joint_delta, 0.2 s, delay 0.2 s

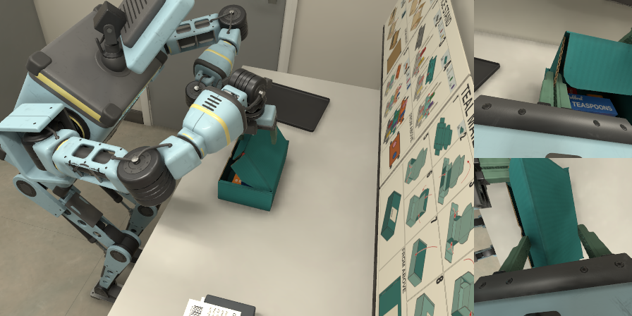R joints 137 21 -80 86 102 -86 -23, 560 -19 178, 12 31 -94, 99 -2 12, 81. L joints 141 33 -116 139 13 -94 111, 534 112 125, 97 -6 -22, -7 -100 -4, 2. Torso joints 296. Base. Camera 702 -868 893, -17 71 -68, 96 26 4

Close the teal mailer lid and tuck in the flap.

R496515503542493508524461 L503506502500512514494498
